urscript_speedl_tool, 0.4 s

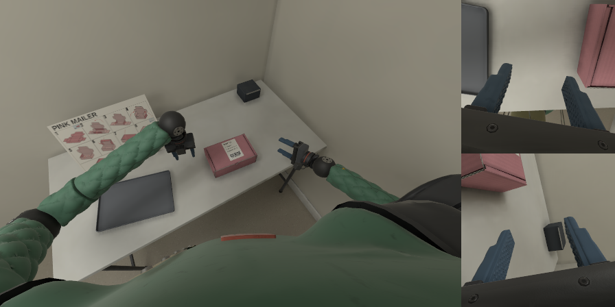R 240 734 502, -70 23 67, -10 -97 22, 60. L -200 698 425, 0 100 0, 97 0 22, 60. Base. Camera 880, 0 85 53, 100 0 0

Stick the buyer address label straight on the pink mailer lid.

halt
